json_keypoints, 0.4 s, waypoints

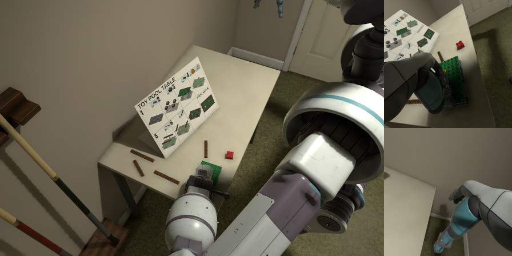R 604 -573 1112, 0 0 -100, 100 0 0, 119, tips 21 -14 152, 30 130 154, 6 130 155. L 342 263 780, 2 0 -100, -57 82 -1, 1, tips 25 -42 133, 27 -71 136, 9 -56 79. Camera 47 690 1866, 39 -46 -80, -77 -64 0
{"right": {"points": [604.2, -572.7, 1232.0, 534.6, -572.5, 1112.0, 673.6, -572.5, 1111.9], "thumb": [21.3, -13.5, 151.9], "index": [29.9, 129.6, 153.6], "middle": [5.7, 130.3, 154.5]}, "left": {"points": [339.6, 263.7, 899.7, 336.2, 272.1, 779.6, 348.3, 254.6, 779.9], "thumb": [24.6, -41.6, 133.4], "index": [27.0, -70.6, 136.4], "middle": [8.7, -55.8, 79.2]}}

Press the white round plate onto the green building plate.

{"right": {"thumb": [21.3, -13.4, 152.0], "index": [30.0, 129.5, 153.6]}, "left": {"points": [339.4, 264.5, 895.4, 336.3, 272.4, 775.3, 347.7, 256.0, 775.6], "thumb": [25.2, -46.3, 131.4], "index": [28.0, -65.9, 134.1], "middle": [8.7, -55.8, 78.8]}}
